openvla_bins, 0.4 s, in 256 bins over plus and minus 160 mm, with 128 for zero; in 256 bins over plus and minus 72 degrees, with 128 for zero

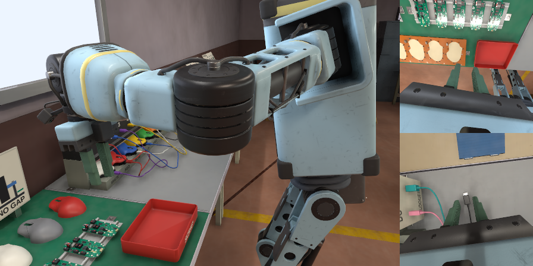R 23 -125 1680, 7 71 70, 99 2 -12, 30. L -199 85 580, 15 95 29, 41 -33 85, 28. Base. Camera 526, -1 -94 -35

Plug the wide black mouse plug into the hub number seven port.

127 145 132 128 128 128 69 128 128 128 128 128 128 64 128 128 128
